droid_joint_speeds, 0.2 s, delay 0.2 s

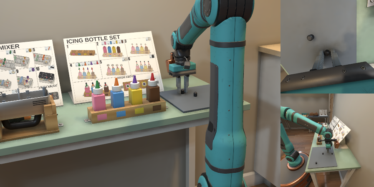R joints 36 -4 118 0 66 -13, 487 -308 27, 0 0 -100, 39 92 0, 23. Camera -494 848 506, 70 -64 -31, -68 -73 -4

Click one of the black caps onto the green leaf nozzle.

[-0.06, -0.06, -0.05, 0.00, 0.11, 0.06, 1.00]
